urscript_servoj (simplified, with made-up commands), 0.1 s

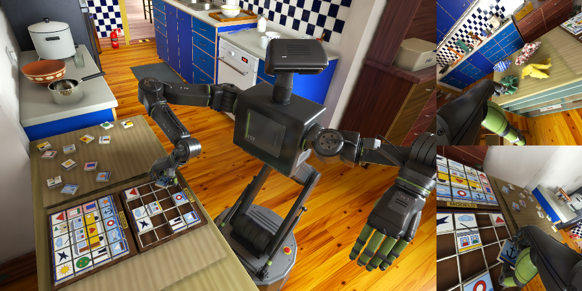R joints 103 37 -111 122 73 -106 148, 412 -208 64, -1 -1 -100, 41 -91 0, 27, tips 17 19 107, 17 76 108, 7 45 63, -10 42 56, -22 42 51. L joints 51 109 -15 115 107 -82 19, 326 431 310, 0 0 -100, -100 0 0, 96, tips 15 12 123, 21 -106 124, 4 -106 125, -13 -107 122, -28 -104 102. Torso joints 330. Base. Camera 797 399 813, -59 -52 -62, -68 73 4
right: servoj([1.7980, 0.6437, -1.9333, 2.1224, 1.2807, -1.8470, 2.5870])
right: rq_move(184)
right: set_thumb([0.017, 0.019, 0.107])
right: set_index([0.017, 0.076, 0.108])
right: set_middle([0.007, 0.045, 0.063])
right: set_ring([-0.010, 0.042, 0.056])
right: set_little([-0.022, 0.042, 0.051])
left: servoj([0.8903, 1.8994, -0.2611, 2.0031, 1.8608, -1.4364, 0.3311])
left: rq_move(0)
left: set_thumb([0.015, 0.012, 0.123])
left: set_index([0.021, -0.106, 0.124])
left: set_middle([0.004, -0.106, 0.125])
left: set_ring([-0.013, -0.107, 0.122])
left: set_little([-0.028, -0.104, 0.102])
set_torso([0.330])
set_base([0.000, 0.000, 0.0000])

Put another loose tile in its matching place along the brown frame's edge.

right: servoj([1.7990, 0.6496, -1.9341, 2.1263, 1.2786, -1.8453, 2.5856])
right: rq_move(225)
right: set_thumb([0.017, 0.031, 0.103])
right: set_index([0.018, 0.064, 0.104])
right: set_ring([-0.011, 0.042, 0.057])
right: set_little([-0.021, 0.041, 0.052])
left: servoj([0.8875, 1.9003, -0.2529, 2.0080, 1.8616, -1.4385, 0.3370])
set_base([-0.002, -0.004, 0.0098])
